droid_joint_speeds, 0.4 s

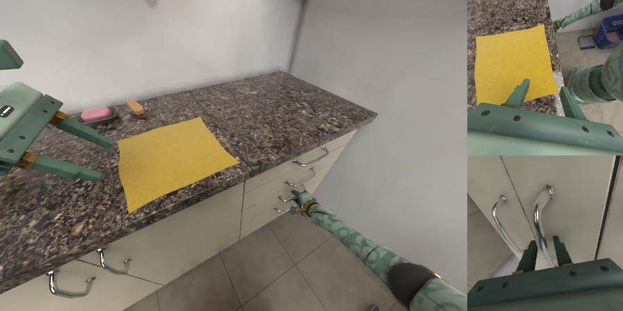R joints 39 28 -46 49 7 -2 -59, 639 -313 23, 79 15 -60, 55 27 79, 32. L joints 88 78 -38 132 147 -101 6, 416 238 544, 20 -51 -83, -98 -16 -14, 60. Torso joints 168. Base. Head 0 46. Camera 229 0 742, 70 0 -72, 0 -100 0

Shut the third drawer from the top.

[-0.20, 0.13, 0.15, 0.38, -0.01, -0.18, 0.02, 0.71, 0.00, 0.00, 0.00, 0.00, 0.00, 0.00, 0.00, 0.45, 0.000, 0.000, 0.000, 0.000, 0.00, 0.00]
